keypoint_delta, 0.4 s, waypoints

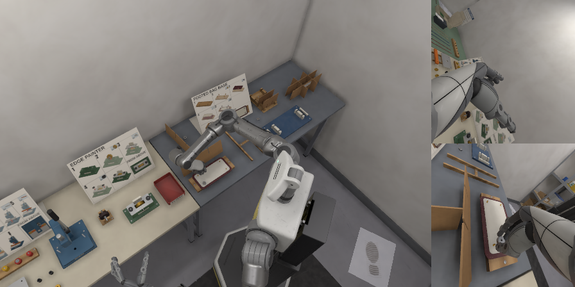R -36 1654 871, 0 100 0, 100 0 5, 14, tips 16 35 134, 25 65 135, 6 65 135, -11 46 60. L -272 1248 279, -19 -17 97, 98 -2 19, 104, tips 9 10 133, 25 -112 135, 7 -113 135, -11 -113 131. Base. Camera 1735, 4 84 54, 100 -4 0

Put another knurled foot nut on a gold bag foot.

R500507499515499501488499500t499511497i499495498m500495498r500500500 L500500500499500500499500500 B500500500
